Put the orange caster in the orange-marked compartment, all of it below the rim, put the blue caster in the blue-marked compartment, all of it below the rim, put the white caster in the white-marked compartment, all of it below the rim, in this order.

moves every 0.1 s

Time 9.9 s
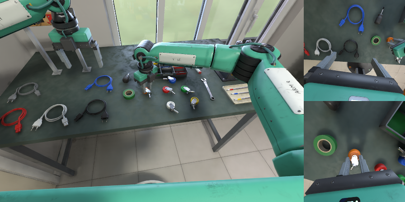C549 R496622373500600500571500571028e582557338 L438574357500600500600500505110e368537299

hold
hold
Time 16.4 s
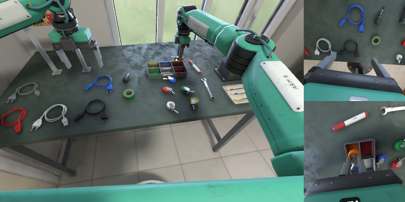C549 R544606428500600500510500401020e573552339 L438574357500600500600500505110e368537298

R505509503501508500500
R502503499
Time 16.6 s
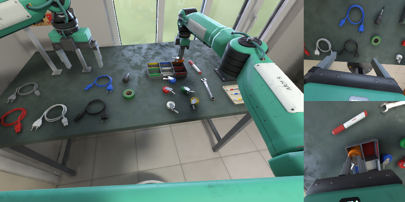C549 R545609429500600500503500400020e571553339 L438574357500600500600500505110e368537298

R501499497500500500500
hold
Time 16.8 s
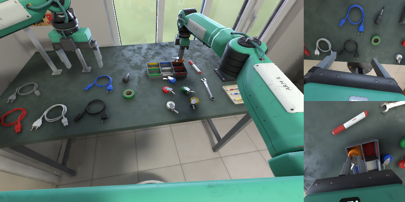C549 R546609430500600500503500400020e570554339 L438574357500600500600500505110e368537298

R500499497
hold
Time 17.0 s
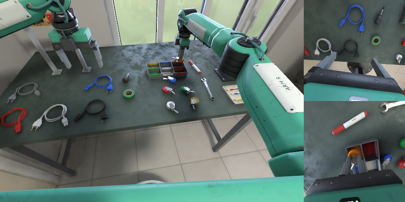C549 R545609429500600500503500400020e570554339 L438574357500600500600500505110e368537298

hold
hold
R500499496
